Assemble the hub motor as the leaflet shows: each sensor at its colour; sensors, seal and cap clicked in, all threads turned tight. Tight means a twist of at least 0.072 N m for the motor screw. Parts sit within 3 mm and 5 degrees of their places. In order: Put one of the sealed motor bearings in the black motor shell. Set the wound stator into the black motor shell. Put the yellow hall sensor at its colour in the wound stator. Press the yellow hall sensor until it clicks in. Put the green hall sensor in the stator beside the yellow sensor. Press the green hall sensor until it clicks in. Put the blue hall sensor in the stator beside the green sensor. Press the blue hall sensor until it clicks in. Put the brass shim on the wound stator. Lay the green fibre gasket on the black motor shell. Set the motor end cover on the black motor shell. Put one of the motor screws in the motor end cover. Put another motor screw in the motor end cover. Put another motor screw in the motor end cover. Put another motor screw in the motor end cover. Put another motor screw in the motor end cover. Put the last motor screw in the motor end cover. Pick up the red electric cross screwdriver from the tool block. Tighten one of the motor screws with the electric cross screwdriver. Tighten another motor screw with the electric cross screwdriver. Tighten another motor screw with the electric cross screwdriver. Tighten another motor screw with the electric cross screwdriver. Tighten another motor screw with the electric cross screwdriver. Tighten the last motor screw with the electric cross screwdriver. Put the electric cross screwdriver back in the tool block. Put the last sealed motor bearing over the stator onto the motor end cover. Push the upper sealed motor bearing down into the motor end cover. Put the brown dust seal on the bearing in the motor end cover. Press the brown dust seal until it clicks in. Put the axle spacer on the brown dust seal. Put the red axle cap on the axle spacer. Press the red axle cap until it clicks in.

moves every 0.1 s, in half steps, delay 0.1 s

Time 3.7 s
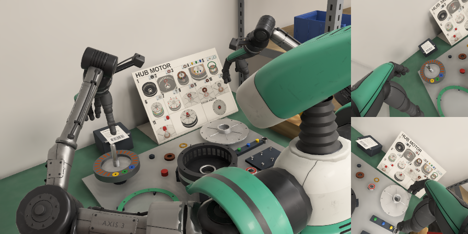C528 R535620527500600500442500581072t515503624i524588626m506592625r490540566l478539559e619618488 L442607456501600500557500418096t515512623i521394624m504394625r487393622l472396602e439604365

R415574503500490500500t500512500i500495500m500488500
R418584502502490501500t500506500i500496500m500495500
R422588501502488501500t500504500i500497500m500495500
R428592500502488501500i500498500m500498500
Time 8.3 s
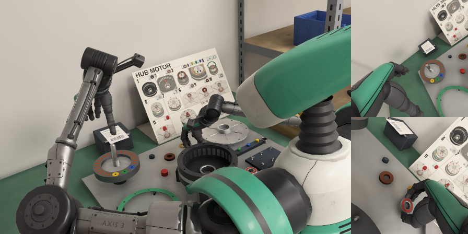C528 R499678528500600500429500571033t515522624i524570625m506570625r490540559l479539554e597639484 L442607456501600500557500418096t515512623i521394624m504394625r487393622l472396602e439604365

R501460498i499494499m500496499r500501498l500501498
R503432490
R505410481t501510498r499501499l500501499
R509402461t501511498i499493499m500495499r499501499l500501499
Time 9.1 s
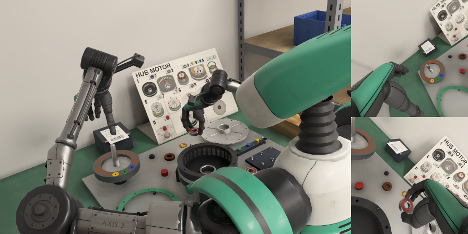C528 R503650513500600501429499571033t515522624i524570626m506570625r490542557l478541551e601631487 L442607456501600500557500418096t515512623i521394624m504394625r487393622l472396602e439604365

R528480391
R525500397498500499500
R524520408
R516538433e515516494
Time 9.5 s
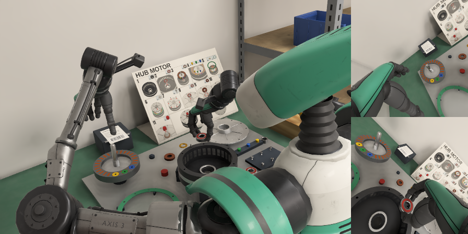C528 R508647491499600501430499571033t515522624i524570626m506570625r490542556l478542551e604634486 L442607456501600500557500418096t515512623i521394624m504394625r487393622l472396602e439604365

R509554458
R504560480
R504564493
R501550498
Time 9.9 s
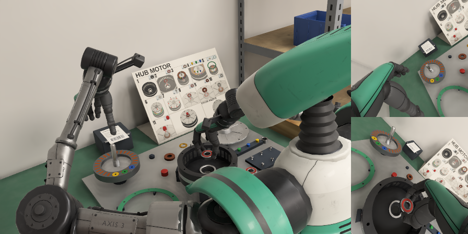C528 R510658483500600500430500571033t515522624i524570626m506570625r490542556l478542551e608638484 L442607456501600500557500418096t515512623i521394624m504394625r487393622l472396602e439604365

R500534500
R500516500
hold
hold
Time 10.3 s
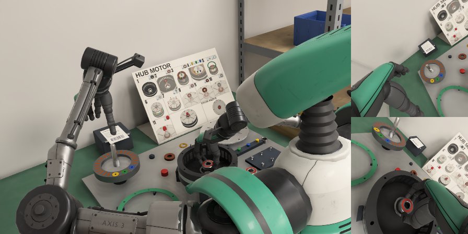C528 R510665483500600500430500571033t515522624i524570626m506570625r490542556l478542551e609640483 L442607456501600500557500418096t515512623i521394624m504394625r487393622l472396602e439604365

hold
R498504499
R498508499
R498506499
hold
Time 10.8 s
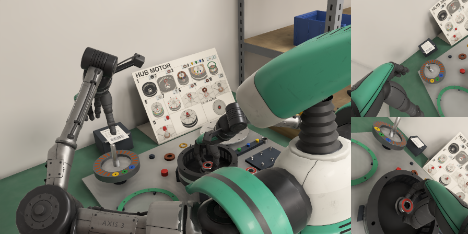C528 R510666483500600500430500571033t515522624i524570626m506570625r490542556l478542551e609640483 L442607456501600500557500418096t515512623i521394624m504394625r487393622l472396602e439604365

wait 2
R500502500
R498506499
R500508497
R501508498
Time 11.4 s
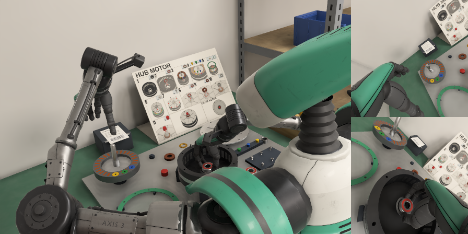C528 R510667483500600500430500571033t515522624i524570626m506570625r490542556l478542551e609641483 L442607456501600500557500418096t515512623i521394624m504394625r487393622l472396602e439604365

R500508500
R500512500
hold
hold
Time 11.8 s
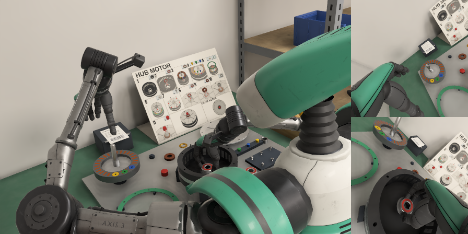C528 R510668483499600500430499571033t515521624i523569625m506569625r490542556l478542551e609641482 L442607456501600500557500418096t515512623i521394624m504394625r487393622l472396602e439604365

hold
R503510500
hold
Rt502512498m500497500r500501499
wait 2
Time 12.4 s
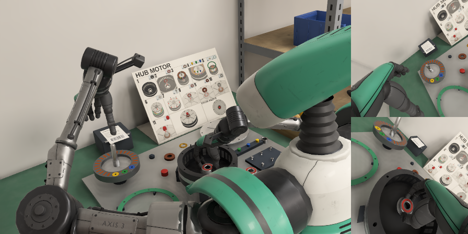C528 R510668482499600500430499571033t515521624i523569625m506569625r490543556l478542551e610641482 L442607456501600500557500418096t515512623i521394624m504394625r487393622l472396602e439604365

R502506501
hold
hold
Rt501506499i500497499m500498499
R501508498t500501500i500501500m500501500
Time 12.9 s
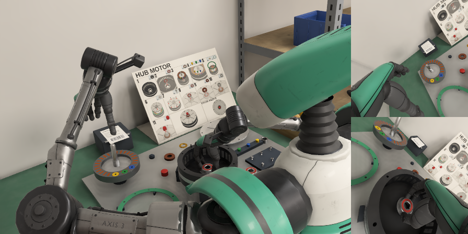C528 R510668483499600500430499571033t515521624i524570625m506569625r490543556l478542551e609641482 L442607456501600500557500418096t515512623i521394624m504394625r487393622l472396602e439604365

Rt500499500
R500506500t500499500i500502500m500502500
R502504501t500498499i500503500m500503500
R502502501t500498500i500504501m500504501
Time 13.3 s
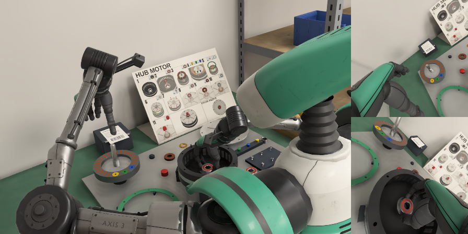C528 R510668482499600500430499571036t515519624i523570625m506570625r490543556l478542551e609641482 L442607456501600500557500418096t515512623i521394624m504394625r487393622l472396602e439604365

R502490501t500497500i500506501m500506501
R500480500t500498500i500506500
R500482500i500503500r500499502l500499501
Rt500501500i500501500r500497503l501498505
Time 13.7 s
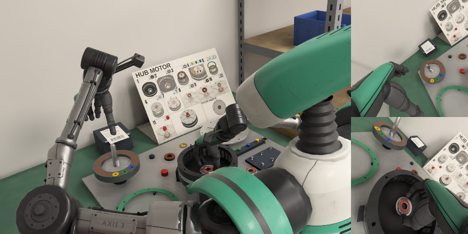C528 R510665483500600500430500571045t515516624i523577625m506576626r490543556l478542551e609640483 L442607457501600500557500418096t515512623i521394624m504394625r487393622l472396602e439604365

Rr500498506l500499503
Rr500499504l501498505
Rl501499504
Rr500500502
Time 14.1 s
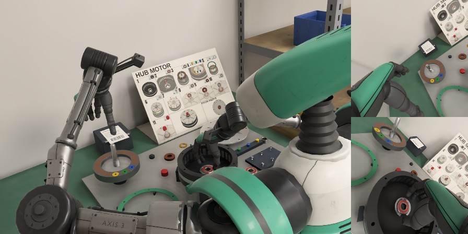C528 R510665483500600500430500571044t515517624i524577626m506577626r490540561l479539557e609640483 L442607456501600500557500418096t515512623i521394624m504394625r487393622l472396602e439604365

R498500499r500500502l500500502
Rr500500502l500500502
Rr500500502
Rr500500502
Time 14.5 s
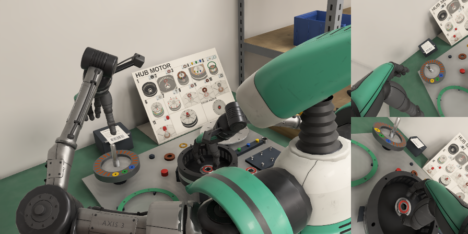C528 R510665483500600500430500571044t515517624i524577626m506577626r490540565l479539560e608640483 L442607456501600500557500418096t515512623i521394624m504394625r487393622l472396602e439604365

R501500498r500500502
hold
hold
R500500500 Li501500500r500508501l500501501
Li502500500m501500500r500538496l502520507
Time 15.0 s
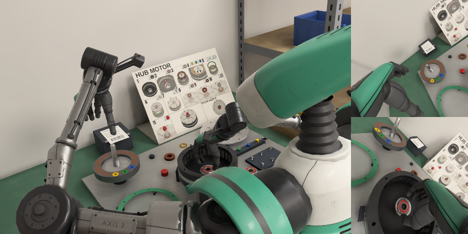C528 R510665482500600500430500571044t515517624i524577626m506577626r490540566l479539560e608640483 L442607456501600500557500418096t515512623i521394624m504394625r488395622l472396602e439604365

Li502500500m502500500r502563471l505552498
Lr502553450l507562471
Lr502526452l505541452
Lr501505473l502513464
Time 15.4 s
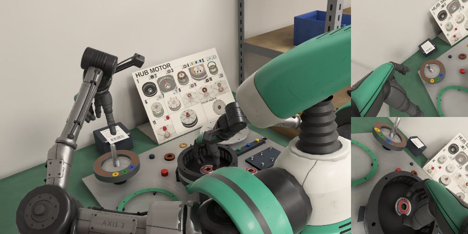C528 R510665482500600500430500571044t515517624i524577626m506577626r490540566l479539560e608640483 L442607456501600500557500418096t515512623i523394624m506394625r490460572l479462570e439604365

Ll500500485
Ll501500498
R500488500t500505500i500494500m500494500 L495504509501500498500t500495501i501509501m500506500r500499498l501499496
R500470500 L488510527503500497500t500489501i501514501m500511500r500499499
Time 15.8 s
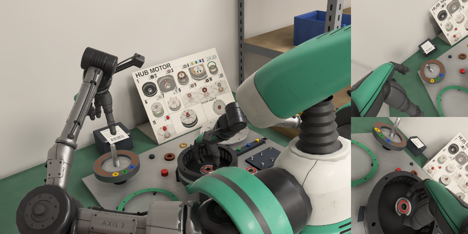C528 R510664482500600500430500571042t515518624i524575626m506575626r490540566l479539560e608640483 L442607457501600500557500418096t515511623i523397625m506395625r490460567l479462562e439604366

R500450500i500494500m500494500 L478530546507500488500t500488501i500514500m500512500
R499434502t500504500i500496500 L468554561516498477500t500487500i500511500m500512500l500500499
R483432504497500503500m500498499 L461578569526498465500t500488500i500512500m500512500
R458440510492502509500t501507499i500496499m500496499r500500498l500500498 L460594568533496457500t500487500i500513500m500512500
